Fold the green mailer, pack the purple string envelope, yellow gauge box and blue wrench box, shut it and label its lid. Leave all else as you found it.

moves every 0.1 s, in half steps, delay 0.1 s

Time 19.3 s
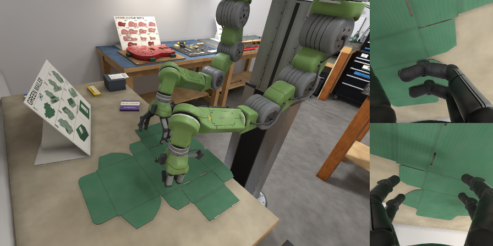C533 R483627425478595476584506446099t519441647i518556646m482556646r482444646e544587494 L500632363489599497529500404062t518474596i518397628m482397628r482477604e575579405

R601500518507446535500t500507500i500487500m500487500r500513500 L482512474495542490500r500501494
R601504518507446535500t500508500i500488500m500488500r500512500 L489508482497528495500
R602508519508446536500t500508500i500488500m500488500r500512500 L494502492497514497500
R601512521510448538500t500508500i500488500m500488500r500512500
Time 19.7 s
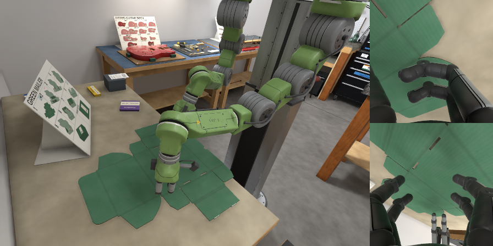C533 R507627429463588469593535488073t519451647i518540647m482540647r482460647e561589517 L497635358495600496501496400062t518475595i518397628m482397628r482478598e567574400

R601514521513450540500t500509500i500489500m500489500r500511500
R601520518516452540500t500509500i500495500m500495500r500505500
R599522517517452541500t500511500i500496500m500496500r500504500
R592522516517456538500t500511500
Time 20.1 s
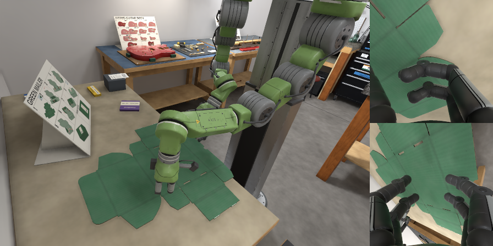C533 R528630433450579463576560524052t519463647i518531647m482531647r482469647e556588532 L497635359495600496501496400062t518475595i518397628m482397628r482478598e567574400

R575520514515466531500t500505499i500489498m500489498r500511498
R552516510511478520500t500501500i500499500m500499500r500501500
R527508505505490510500t500502500
R510502501502496501500
